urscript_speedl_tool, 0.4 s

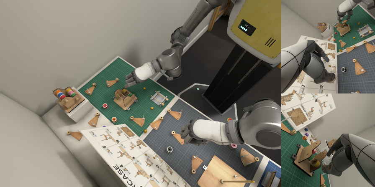R -81 648 422, -68 74 3, -59 -51 -63, 18, tips 15 27 134, 16 75 135, 7 47 80, -11 43 71. L 160 564 131, -18 97 -16, 93 12 -35, 24, tips 14 -23 134, 16 -79 135, 7 -47 80, -11 -44 72. Base. Camera 737, -3 87 50, 100 4 0

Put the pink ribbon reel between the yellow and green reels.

speedl(in_tool([0.034, -0.005, -0.072, 0.46, 0.50, -0.17]), a=5) # right
rq_move(212) # right
set_thumb([0.000, 0.000, 0.000]) # right
set_index([0.000, 0.000, 0.000]) # right
set_middle([0.000, 0.000, 0.000]) # right
set_ring([0.000, 0.000, 0.000]) # right
speedl(in_tool([0.000, 0.000, 0.000, 0.00, 0.00, 0.00]), a=5) # left
rq_move(197) # left
set_thumb([0.000, 0.000, 0.000]) # left
set_index([0.000, 0.000, 0.000]) # left
set_middle([0.000, 0.000, 0.000]) # left
set_ring([0.000, 0.000, 0.000]) # left
set_base([0.000, 0.000, 0.000])
